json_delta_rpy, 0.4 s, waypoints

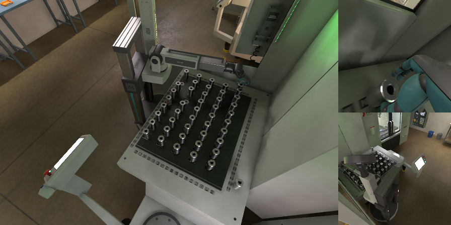R 805 9 86, 0 0 -100, 93 36 0, 59, tips 15 11 122, 23 85 123, 6 86 123, -8 31 77, -18 32 70. Base. Camera 407 -1179 1216, -12 55 -83, 98 22 0

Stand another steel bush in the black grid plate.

{"arm": {"position": {"x": -0.1, "y": 0.1, "z": -26.8}, "rotation": {"roll": 0.0, "pitch": -0.1, "yaw": 0.0}, "grip": 0.52, "thumb": {"thumb_x": -0.1, "thumb_y": 0.3, "thumb_z": 0.0}, "index": {"index_x": 0.0, "index_y": -3.4, "index_z": 0.0}, "middle": {"middle_x": 0.0, "middle_y": -4.4, "middle_z": -0.1}, "ring": {"ring_x": -0.6, "ring_y": 0.0, "ring_z": 1.1}, "little": {"little_x": 0.1, "little_y": 0.8, "little_z": 0.8}}, "base": {"forward": 0.1, "left": 0.0, "turn_left": 0.0}}
